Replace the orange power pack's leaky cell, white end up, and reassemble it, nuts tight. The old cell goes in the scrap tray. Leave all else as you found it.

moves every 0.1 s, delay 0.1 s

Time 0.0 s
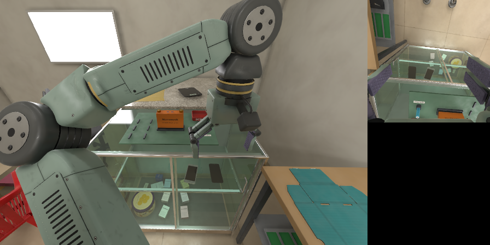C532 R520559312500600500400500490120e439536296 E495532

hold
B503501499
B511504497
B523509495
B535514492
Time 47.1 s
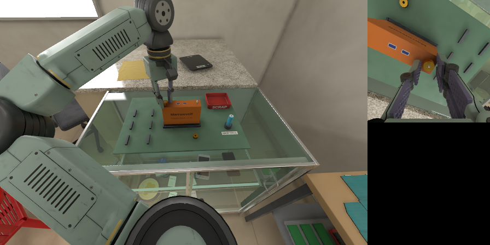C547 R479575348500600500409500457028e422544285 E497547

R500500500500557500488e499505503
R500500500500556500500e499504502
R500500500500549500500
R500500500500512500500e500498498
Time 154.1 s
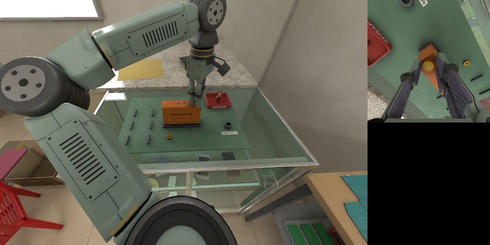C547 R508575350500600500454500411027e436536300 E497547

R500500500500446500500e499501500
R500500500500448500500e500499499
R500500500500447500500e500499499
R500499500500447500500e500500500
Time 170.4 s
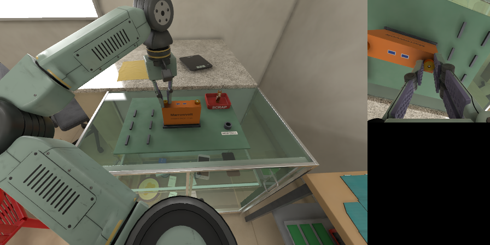C547 R479575348501600500401501485018e422544285 E497547

R500501500500557501500e499511507
R500501500500552500500e500506504
R500500500500533500500
R500500500500512500500
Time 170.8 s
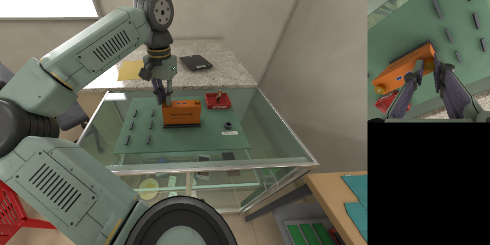C547 R479574348500600500414500551018e422547287 E497547

hold
hold
R500501500500477500509e501488492
R500500500500454500500
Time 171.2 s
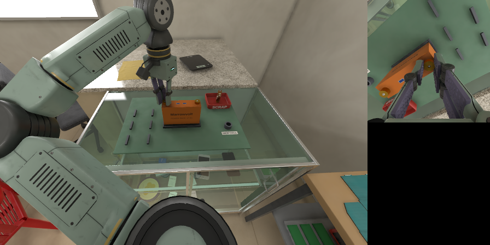C547 R479574348500600500414500551018e421547287 E497547

R500500500500444500500
R500500500500443500500e506473484
R500500500500444500500e504484490
R500499500500443500500e501497498
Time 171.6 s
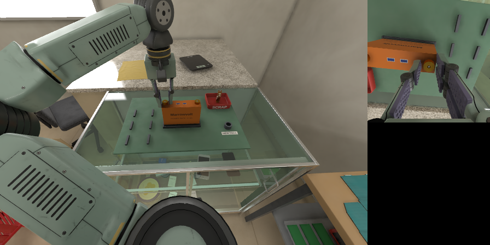C547 R479575348500600500407500463027e424536280 E497547

R500500501500443500500e500499499
R500500500500442500500e500499500
R500500499500442500500e499502501
R500500500500443500500e500500499
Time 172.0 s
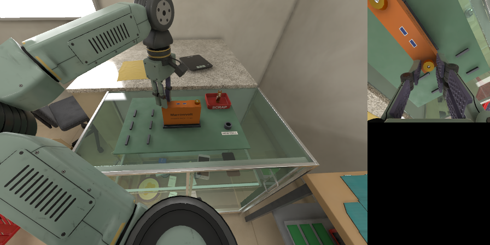C547 R479575348500600500456500410027e424536280 E497547

R500500501500444500500e500499499
R500500500500443500500e499502501
R500500500500442500500e500499499
R500500500500442500500e500499499
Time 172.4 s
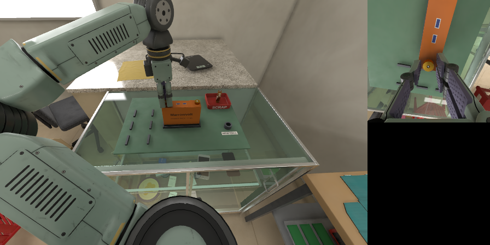C547 R479575348500600500536500407027e424536281 E497547

R500499500500443500500e500502501
R500500500500444500500e501498499
R500501500500444500500e500500500
R500500500500443500500e499502502
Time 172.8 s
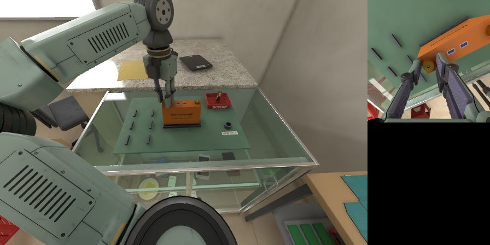C547 R479574348500600500593500464027e424536280 E497547

R500500500500443500500e501499500
R500500500500442500500e501498499
R500500500500442500500e500502501
R500500500500443500500e499502502
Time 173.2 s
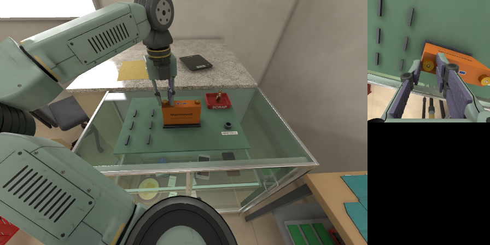C547 R479574348500600500584500554027e424536280 E497547

R500500500500444500500e500501501
R500500500500442500500e500500500
R500500500500442500500e501497498
R500499500500443500488e501497499
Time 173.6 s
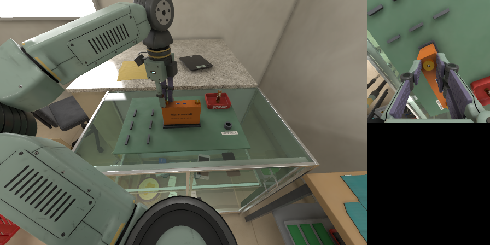C547 R479574348500600500527500596027e424536280 E497547

R500500500500444500500e503492495
R500500500500451500500
R500500500500488500500
R500500500500531500500
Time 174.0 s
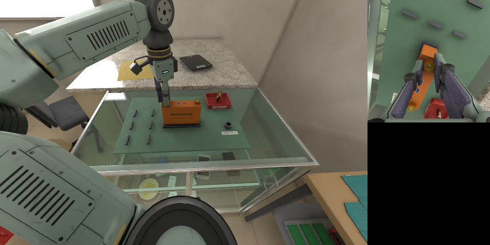C547 R479574348500600500457500590018e425532278 E497547

R500500500500553500500e491528517
R500500500500558500500
R500500500499557499500
R501500500499556499500e498513509
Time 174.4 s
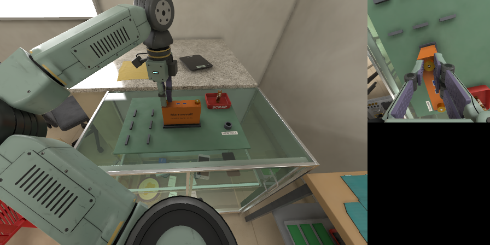C547 R479574348500600500529500596018e422541283 E497547

R501500500500558500500e499506504
R501500500501558500500e500501501
R501500500500557500500e500500500
R501500500500557500500e500499499
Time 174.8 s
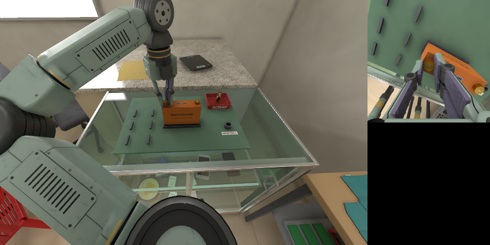C547 R479575348500600500590500543018e422545286 E497547

R501500500500557500500e500499499
R501500500500557499500e500498498
R501500500499557499500e500501501
R501500500500556500500e500500500
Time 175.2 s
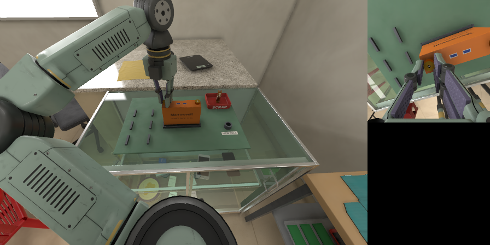C547 R479575348500600500593500462018e422544285 E497547

R501500500500558500500e500501501
R501500499500557500500e500500500
R501500499500557500500e500499499
R501500500500557500500e500502501
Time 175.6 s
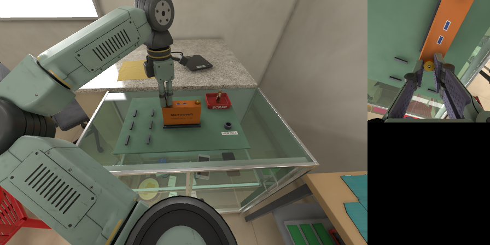C547 R479575348500600500524500403018e422544285 E497547

R500500500500557500500e500500500
R500500500499557500500e500497498
R500500500500556500500e500499500
R500500500500557500500e500499499
